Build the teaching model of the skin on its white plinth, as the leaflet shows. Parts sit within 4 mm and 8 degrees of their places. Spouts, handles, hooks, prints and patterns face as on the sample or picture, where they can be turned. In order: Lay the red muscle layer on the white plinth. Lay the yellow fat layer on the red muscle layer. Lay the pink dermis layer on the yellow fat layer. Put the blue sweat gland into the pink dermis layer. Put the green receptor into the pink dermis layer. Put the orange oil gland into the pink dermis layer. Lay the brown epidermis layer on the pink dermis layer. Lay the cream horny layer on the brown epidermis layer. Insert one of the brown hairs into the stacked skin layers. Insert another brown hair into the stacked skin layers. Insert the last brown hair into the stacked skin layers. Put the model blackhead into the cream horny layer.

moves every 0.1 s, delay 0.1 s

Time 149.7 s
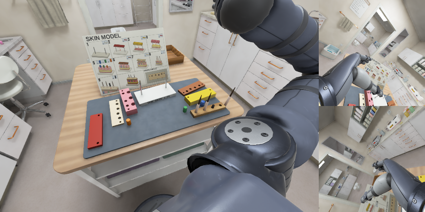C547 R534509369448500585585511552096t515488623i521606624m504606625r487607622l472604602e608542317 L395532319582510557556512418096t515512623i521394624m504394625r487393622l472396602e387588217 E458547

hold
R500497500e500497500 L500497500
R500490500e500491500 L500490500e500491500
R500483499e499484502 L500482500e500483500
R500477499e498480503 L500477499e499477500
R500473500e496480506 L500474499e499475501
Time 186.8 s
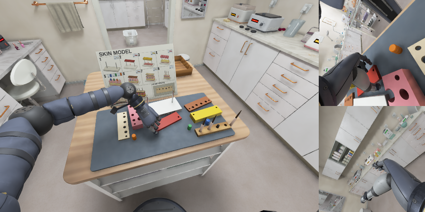C547 R616509317514500599598511486096t515488623i521606624m504606625r487607622l472604602e640542230 L494633337532593520447500585045t515494624i515412625m506456574r490460566l478461560e409574301 E497547

hold
hold
Li499500500
Lt500496500i499506500
Lt500488500i500513500
Li500513500
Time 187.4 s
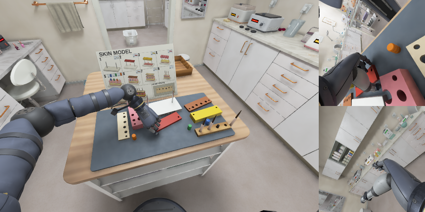C547 R616509317514500599598511486096t515488623i521606624m504606625r487607622l472604602e640542230 L494634337532593520447500585043t515494624i514414625m506456574r490460566l478461560e409575301 E497547

Lt500489500i500505500
Lt500502500
Lt501494499i501508499m500500499r500500499l501500499
Lt501487498i502517498m500500497r500500497l501500497
Lt502481497i503521496
Lm500500497r500500497
Lt502479497i503522496m500500497r500500497l501500497
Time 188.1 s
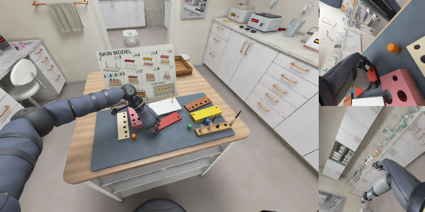C547 R616509317514500599598511486096t515488623i521606624m504606625r487607622l472604602e640542230 L494634337532593520447500585031t515486624i515422625m506456572r490460563l479461557e409575301 E497547

Lm500500497
Lt501479497m500500497r500500497
Lm500500497r500500497l500500498
L499499500
L499492498500501501500m500500497r500499497l500500498
L500483497
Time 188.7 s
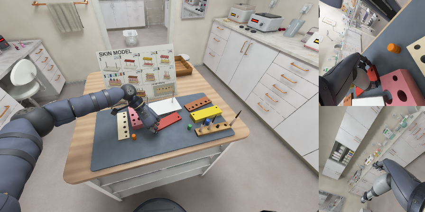C547 R616509317514500599598511486096t515488623i521606624m504606625r487607622l472604602e640542230 L494634337532593520447500585031t515486624i515422625m506456567r490460559l479461554e409575301 E497547

L502471495499498501500m500500497l500499499
L503462492497495502500e494479502
L504454491496492504500m500499498r499499499l500499499e495473503
L504450490495488506500e496469503
L504449490494486507500e498468503
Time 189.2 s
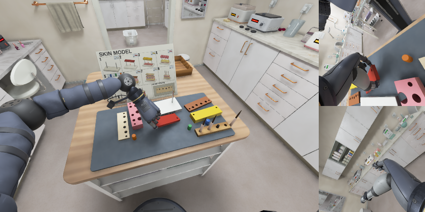C547 R616509317514500599598511486096t515488623i521606624m504606625r487607622l472604602e640542230 L495617333527595519442500581031t515486624i516423625m507456563r490459557l479460552e407566301 E497547

L505452491493485507500t502479496r500498499l500499499e501470503
L505459493493484505500e500475501
L505468495493483504500e499478499
L505479496493483502500
L505488498493483501500
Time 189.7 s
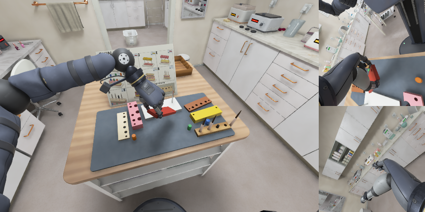C547 R616509317514500599598511486096t515488623i521606624m504606625r487607622l472604602e640542230 L496594329511599512420502561032t515486624i516423625m506455563r490457556l478458551e406551302 E497547

L505493500494483500500
L504497500494483499500
L504498500494483498500
L504499500494482499500
L505499500495482499500e494493496
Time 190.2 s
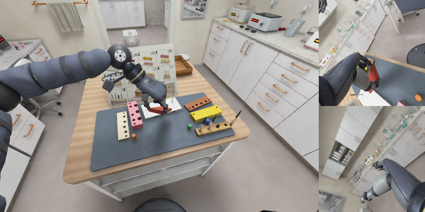C547 R616509317514500599598511487096t515488623i521606624m504606625r487607622l472604602e640542231 L499590328509600503406507535032t516486624i516423625m506455563r490457556l478458551e404548300 E497547

L505498500495483499500e495489496
L504498500494483499500
L504499500494483499500
L504498501495483499500
L504498500494483499500
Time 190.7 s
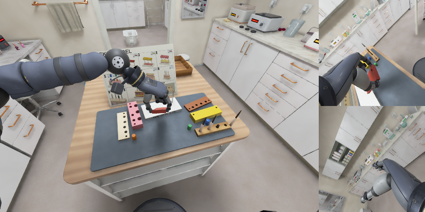C547 R616509317514500599598511486096t515488623i521606624m504606625r487607622l472604602e640542230 L501590328510599495401511501032t516486624i516423625m506455563r490457556l478458551e401544299 E497547

L504498500494482499500
L505498500494482499500
L504498500494483499500e501483497
L504499500494483499500
L504499500494483499500
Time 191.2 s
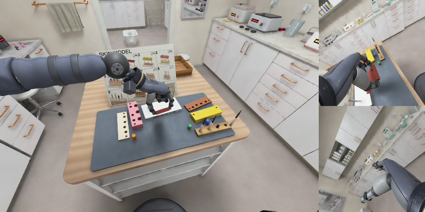C547 R616509317514500599598511486096t515488623i521606624m504606625r487607622l472604602e640542230 L504589328516598487407510464032t516486624i516423625m506455563r490457556l478458551e400538297 E497547

L504499500493483498500
L504499500492484497500
L503499500491485495500
L503500500491485494500
L503501500490486493500e499497498
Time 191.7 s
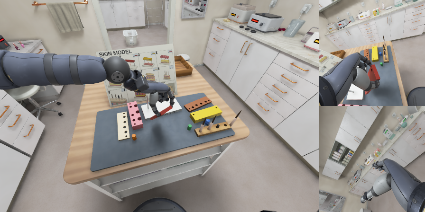C547 R616509317514500599598511486096t515488623i521606624m504606625r487607622l472604602e640542230 L507588328524595480421507439032t516486624i516423625m506455563r490457556l478458551e401532296 E497547

L503501500489488492500
L502501501489489490500
L502503501489490489500
L502504500489492488500
L502503500489494487500
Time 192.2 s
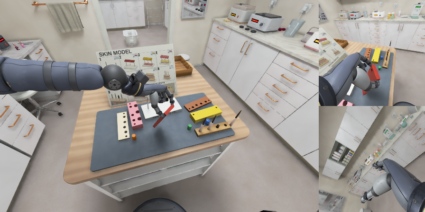C547 R616509317514500599598511486096t515488623i521606624m504606625r487607622l472604602e640542230 L509589328545584471439504421032t516486624i516423625m506455563r490457556l478458551e398535295 E497547

L501503500490495486500
L501504500490495485500
L501505500490496484500
L501505500491497484500
L501505500491498484500
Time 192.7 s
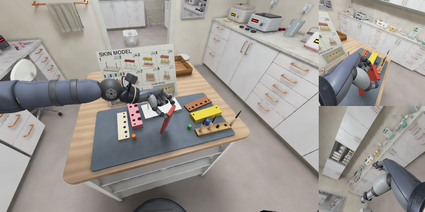C547 R616509317514500599598511487096t515488623i521606624m504606625r487607622l472604602e640542230 L511590327570560461450502413032t515486624i516423625m506455563r490457556l478458551e393551293 E497547

L502505500491498484500
L502505500491498484500
L502505500491497484500
L502506499490497485500
L502505499491498485500
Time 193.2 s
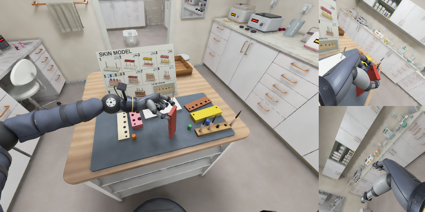C547 R616509317514500599598511487096t515488623i521606624m504606625r487607622l472604602e640542230 L513591327584532457454502411032t515486624i516423625m506455563r490457556l478458551e391578287 E497547

L502505499492498486500
L502510499494498490500
L501513500497499494500
L500512500
L499510500499500499500
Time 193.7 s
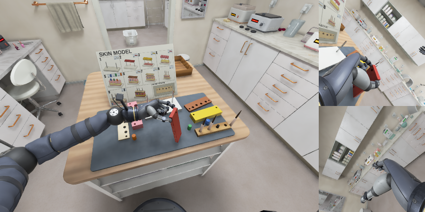C547 R616509317514500599598511486096t515488623i521606624m504606625r487607622l472604602e640542230 L514595327591505458458500409032t515486624i516423625m506455563r490457556l478458551e396598278 E497547

L499509500e501503498
L499508500e500502499
L499505500e500502499
L500504499
hold
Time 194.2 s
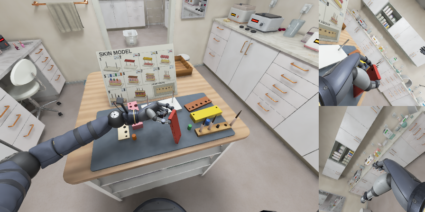C547 R616509317514500599598511487096t515488623i521606624m504606625r487607622l472604602e640542230 L513599328591503458458500409031t517485624i516422625m506455563r490457556l478458551e397600277 E497547

hold
L494507502501500503500t499483498i500518497
L487511505503500506500t499486498i500516497
L483514507504500510500t498487499i500514498
L482517507504500512500t497488498i500513498
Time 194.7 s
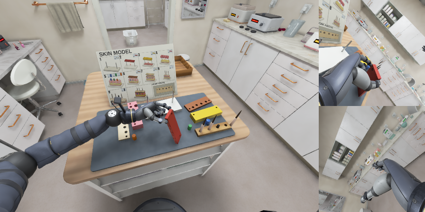C547 R616509317514500599598511487096t515488623i521606624m504606625r487607622l472604602e640542230 L509601330591509458458501409032t518486624i516423625m506455563r490457556l478458551e395599277 E497547

L485516507505500513500t496489499i500511499
L489515506505501513500t494489499i499510499
L491514505505501513500i499508499
L491509505506500513500t498490499
L491507504506500512500i501510499
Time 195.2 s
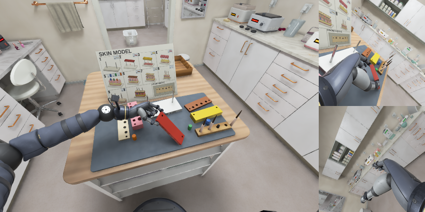C547 R616509317514500599598511486096t515488623i521606624m504606625r487607622l472604602e640542230 L502608332586530460458499409033t515487624i515423625m506455563r490457556l478458551e389589278 E497547

L491508503506500512500
L493508503506500512500
L494508503506500512500e497474509
L494508503506500512500i501509499
L493508503506500512500
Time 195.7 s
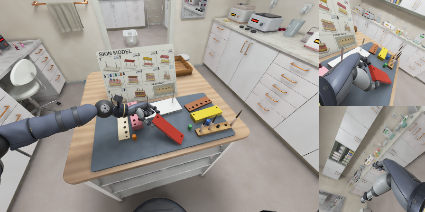C547 R616509317514500599598511486096t515488623i521606624m504606625r487607622l472604602e640542230 L497614335577553464458500409033t515487624i515423625m506455563r490457556l478458551e387577282 E497547

L494508502505500512500
L495508502505500512500
L497509502506500512500
L497509502506500512500
L497509501506500512500
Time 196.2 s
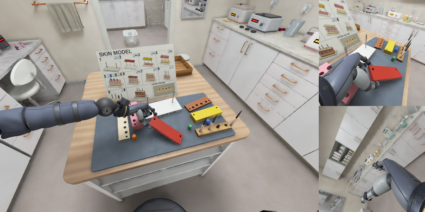C547 R616509317514500599598511486096t515488623i521606624m504606625r487607622l472604602e640542230 L494620336561574472458500409033t514487624i515422625m506455563r490457556l478458551e387566287 E497547

L497509501506500512500
L497509501505500511500
L498509501505501511500
L499508501505501510500
L499506501504500509500
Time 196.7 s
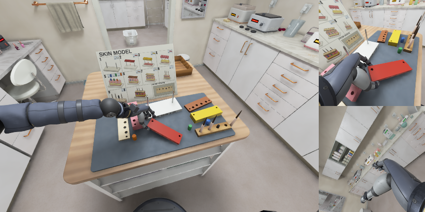C547 R616509317514500599598511486096t515488623i521606624m504606625r487607622l472604602e640542230 L491625337543588479457500409033t514487624i515422625m506455563r490457556l478458551e390563290 E497547

L499505500503500507500e505496505
L500504500503500506500
L500505499503500506500
L500505499503500506500
L500504500502500505500
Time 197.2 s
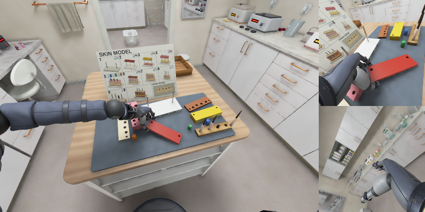C547 R616509317514500599598511486096t515488623i521606624m504606625r487607622l472604602e640542230 L491629337532594485458500409033t514487624i515422625m506455563r490457556l478458551e393562292 E497547

L500504500502500505500
L500505500503500506500
L500505499503500506500t502491499
L500504500503500506500
L501504500502500505500
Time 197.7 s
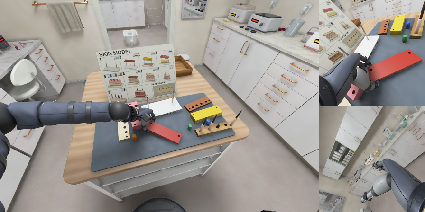C547 R616509317514500599598511486096t515488623i521606624m504606625r487607622l472604602e640542230 L490631338522597490458500409033t515487624i515423625m506455563r490457556l478458551e395563294 E497547

L501504500502500505500
L500504500503500506500
L500504499503500506500
L500504500503500505500
L500504500502500505500
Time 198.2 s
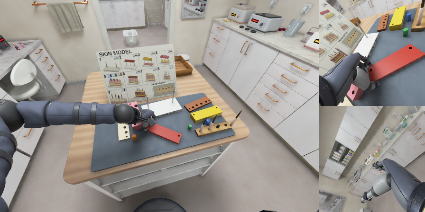C547 R616509317514500599598511486096t515488623i521606624m504606625r487607622l472604602e640542230 L490633338512599494458500409033t515487624i515423625m506455563r490457556l478458551e399563297 E497547

L500504500502500504500
hold
hold
hold
L500500500
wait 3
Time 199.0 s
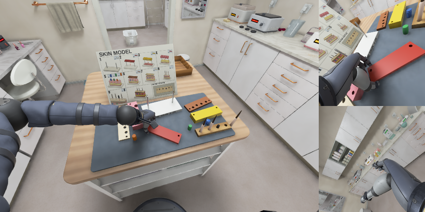C547 R616509317514500599598511486096t515488623i521606624m504606625r487607622l472604602e640542230 L490634338508600497458500409033t515487624i515423625m506455563r490457556l478458551e400564298 E497547

Lt500492500i501507499
Lt500497500i500503500
Lt500501500i500499500
Lt500502500i500498500
Lt500503500i500497500
Lt500504500i500496500
Lt500508500i500490500m500501504r500502504l500501503
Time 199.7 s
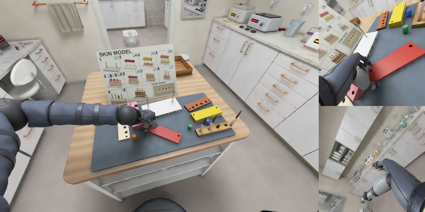C547 R616509317514500599598511486096t515488623i521606624m504606625r487607622l472604602e640542230 L490634338508600497458500409036t515490624i515421625m506455563r490457556l478458551e400564298 E497547

Lt500506500i500489500m500501506
Lt500502500i500490500r500502507l501502506
Lt500499500i500497500m500500506l500501504
Li500501500m500500506l500500502
Li500503500r500500502l500500502
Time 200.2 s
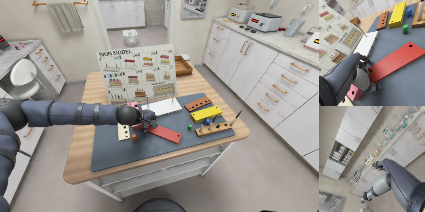C547 R616509317514500599598511486096t515488623i521606624m504606625r487607622l472604602e640542230 L490634338508600497458500409048t515496624i515409625m506456569r490459562l478461556e400564298 E497547

Lt500499500r500500502
Lr500500502
Lm500500501r500500502l501500502
hold
L499495500
L499487500
